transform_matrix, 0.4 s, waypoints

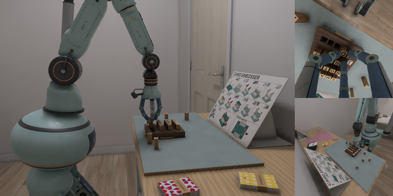R 323 16 86, -1 2 -100, 3 100 2, 23, tips 0 -18 146, 18 10 147, -16 10 147. Base. Camera 189 -1007 364, 11 98 -18, 99 -12 -3
matrix: -1.000 0.027 -0.006 0.323 0.027 0.999 0.021 0.016 0.006 0.021 -1.000 0.086; gripper: 0.023; thumb: 0.000 -0.018 0.146; index: 0.018 0.010 0.147; middle: -0.016 0.010 0.147
base: 0.000 0.000 0.000

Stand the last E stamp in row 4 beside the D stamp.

matrix: -0.969 -0.247 -0.006 0.436 -0.247 0.969 0.009 0.107 0.003 0.010 -1.000 0.093; gripper: 0.025; thumb: 0.000 -0.020 0.146; index: 0.018 0.011 0.147; middle: -0.018 0.010 0.147
